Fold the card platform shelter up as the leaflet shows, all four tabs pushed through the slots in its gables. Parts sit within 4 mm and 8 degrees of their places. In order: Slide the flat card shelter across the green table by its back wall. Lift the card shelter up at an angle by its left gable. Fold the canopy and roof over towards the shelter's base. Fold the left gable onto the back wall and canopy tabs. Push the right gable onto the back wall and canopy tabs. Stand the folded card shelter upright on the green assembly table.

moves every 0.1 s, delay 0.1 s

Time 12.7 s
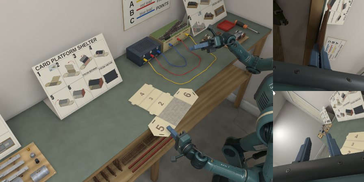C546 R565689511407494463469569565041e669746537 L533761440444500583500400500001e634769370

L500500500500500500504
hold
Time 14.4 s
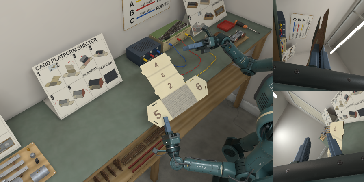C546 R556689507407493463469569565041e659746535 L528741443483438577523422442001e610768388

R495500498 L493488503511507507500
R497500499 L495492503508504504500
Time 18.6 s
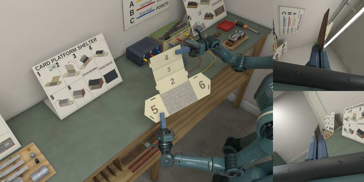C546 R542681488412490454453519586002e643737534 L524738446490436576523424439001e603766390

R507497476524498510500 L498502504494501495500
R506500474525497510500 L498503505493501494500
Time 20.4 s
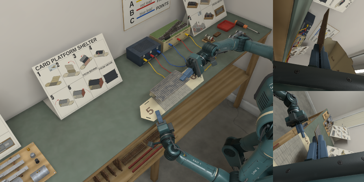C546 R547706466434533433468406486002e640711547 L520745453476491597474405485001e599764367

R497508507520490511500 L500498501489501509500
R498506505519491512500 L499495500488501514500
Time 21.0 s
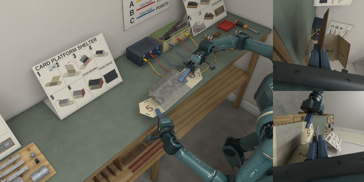C546 R547710469437542435494414449002e640709547 L520742453477510597509401513001e592759360

R500502502507498505500 L502493502486502522500
L502493502486502522500
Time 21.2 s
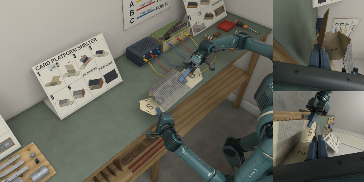C546 R547710469437544436498416445002e640708547 L520740453476516596525406522001e589757358

L503493502486502523500
L504494502486501522500
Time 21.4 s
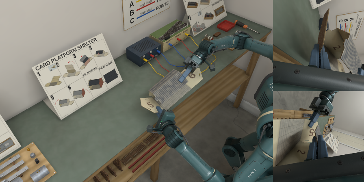C546 R547710469437544436499417444002e640708547 L521739454474522594541414532001e587755356

L503494502488501519500
L503496502491501514500
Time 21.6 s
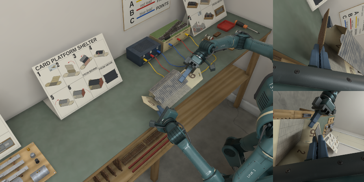C546 R547710469437544436499417444002e640708547 L521738454471527592553424539001e585753355

L502497502494501510500
L501499501497501505500
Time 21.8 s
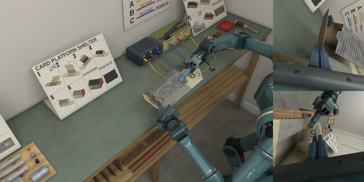C546 R547710469437544436499417444002e640708547 L522737455469529591559431542001e584752354

hold
hold
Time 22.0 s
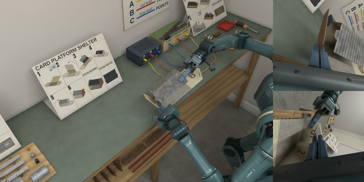C546 R547710469437544436499417444002e640708547 L522737455469530590560432543001e584752354

R500499498 L501500500499500501500
R500498498 L501499501498500503500
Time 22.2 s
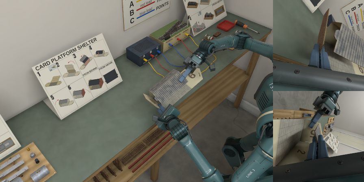C546 R547710469437544436499417444002e640708547 L522737455469530590560433543001e584752354

R499498498
hold
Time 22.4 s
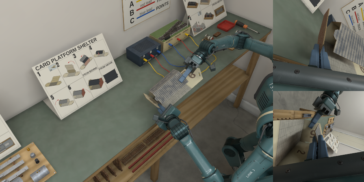C546 R547710469437544436499417444002e639708547 L522737455468530590562435544001e584752354

L501500500
hold
hold
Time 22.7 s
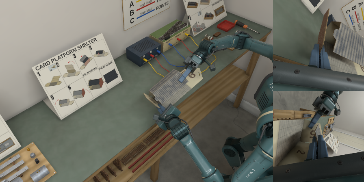C546 R547710469437544436498417444002e639708547 L522737455468530590562435544001e584752354

R499499500501499502500 L501500500499500501500
L501500501498500502500
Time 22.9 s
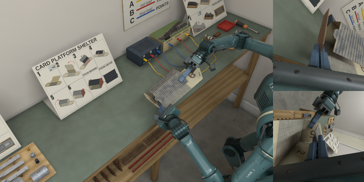C546 R547710469437544436499417444002e639707547 L522737455468530590562435544001e584752354

R499498499 L501500501
hold
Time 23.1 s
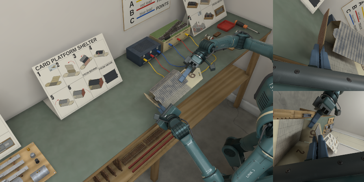C546 R547709469437544436500418443002e639707547 L522737455468531589563437545001e584752354

hold
hold
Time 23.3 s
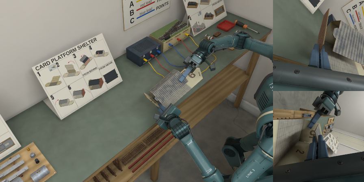C546 R547709469437544436500418443002e639707547 L522737455468531589563437545001e584752354

L501499501497501503500
L502499501495501507500
L502498501494501509500
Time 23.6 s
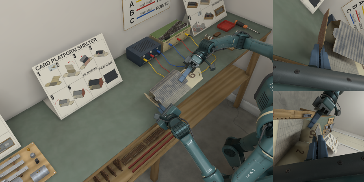C546 R547709469437544436500418443002e639707547 L522737455467532589565440546001e583751353

L503498502494501509500
L503498502494500509500
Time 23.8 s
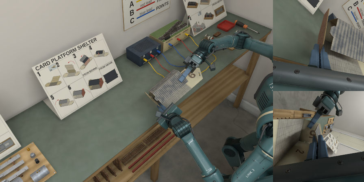C546 R547709469437544436500418443002e639707547 L523736455465533588569446548001e582750353

L503499502494500508500
L503499502494501508500
